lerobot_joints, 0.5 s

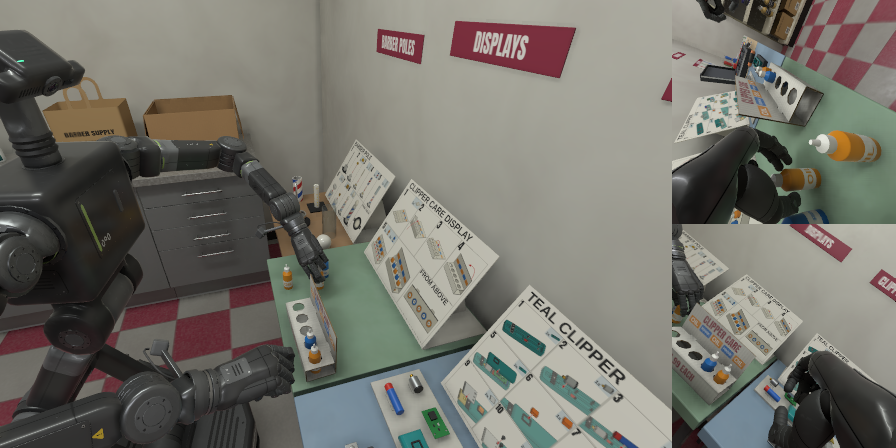R joints 3 90 -23 122 51 -10 31, 438 -308 171, 41 23 -88, 78 42 47, 9, tips 18 30 107, 18 64 107, 6 44 74, -10 40 66, -21 39 60. L joints 73 44 -94 97 70 -31 -33, 522 110 57, 45 6 -89, -13 99 0, 35, tips 15 -22 124, 24 -72 126, 6 -72 126, -10 -40 66, -22 -39 60. Torso joints 352. Base. Camera 504 -678 729, 8 84 -54, 100 -9 0
{"right_j1.pos": 3.4, "right_j2.pos": 89.9, "right_j3.pos": -22.7, "right_j4.pos": 121.9, "right_j5.pos": 50.6, "right_j6.pos": -9.8, "right_j7.pos": 30.7, "right_grip.pos": 10, "right_thumb_x.pos": 17.7, "right_thumb_y.pos": 29.8, "right_thumb_z.pos": 106.6, "right_index_x.pos": 17.7, "right_index_y.pos": 64.2, "right_index_z.pos": 107.4, "right_middle_x.pos": 6.2, "right_middle_y.pos": 43.7, "right_middle_z.pos": 73.8, "right_ring_x.pos": -9.6, "right_ring_y.pos": 40.5, "right_ring_z.pos": 66.2, "right_little_x.pos": -21.0, "right_little_y.pos": 38.7, "right_little_z.pos": 60.0, "left_j1.pos": 73.1, "left_j2.pos": 43.5, "left_j3.pos": -94.0, "left_j4.pos": 96.6, "left_j5.pos": 69.9, "left_j6.pos": -31.2, "left_j7.pos": -33.0, "left_grip.pos": 36, "left_thumb_x.pos": 14.9, "left_thumb_y.pos": -22.1, "left_thumb_z.pos": 124.3, "left_index_x.pos": 23.7, "left_index_y.pos": -71.7, "left_index_z.pos": 125.8, "left_middle_x.pos": 6.3, "left_middle_y.pos": -71.6, "left_middle_z.pos": 125.7, "left_ring_x.pos": -9.8, "left_ring_y.pos": -40.5, "left_ring_z.pos": 65.8, "left_little_x.pos": -21.6, "left_little_y.pos": -38.9, "left_little_z.pos": 59.6, "t1.pos": 351.9, "forward.pos": 0.0, "left.pos": 0.0, "turn_left.pos": 0.0}

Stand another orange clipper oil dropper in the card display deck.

{"right_j1.pos": 3.4, "right_j2.pos": 89.8, "right_j3.pos": -22.7, "right_j4.pos": 121.9, "right_j5.pos": 50.6, "right_j6.pos": -9.8, "right_j7.pos": 30.7, "right_grip.pos": 9, "right_thumb_x.pos": 17.8, "right_thumb_y.pos": 30.3, "right_thumb_z.pos": 106.8, "right_index_x.pos": 17.6, "right_index_y.pos": 64.0, "right_index_z.pos": 107.4, "right_middle_x.pos": 6.1, "right_middle_y.pos": 43.8, "right_middle_z.pos": 74.1, "right_ring_x.pos": -9.6, "right_ring_y.pos": 40.5, "right_ring_z.pos": 66.2, "right_little_x.pos": -20.8, "right_little_y.pos": 38.6, "right_little_z.pos": 60.0, "left_j1.pos": 73.1, "left_j2.pos": 43.5, "left_j3.pos": -94.0, "left_j4.pos": 96.7, "left_j5.pos": 69.9, "left_j6.pos": -31.2, "left_j7.pos": -33.0, "left_grip.pos": 9, "left_thumb_x.pos": 14.9, "left_thumb_y.pos": -28.1, "left_thumb_z.pos": 124.4, "left_index_x.pos": 23.3, "left_index_y.pos": -62.4, "left_index_z.pos": 125.5, "left_middle_x.pos": 6.3, "left_middle_y.pos": -63.9, "left_middle_z.pos": 125.3, "left_ring_x.pos": -9.8, "left_ring_y.pos": -40.5, "left_ring_z.pos": 65.9, "left_little_x.pos": -21.4, "left_little_y.pos": -38.8, "left_little_z.pos": 59.6, "t1.pos": 351.9, "forward.pos": -0.1, "left.pos": 0.0, "turn_left.pos": 0.0}
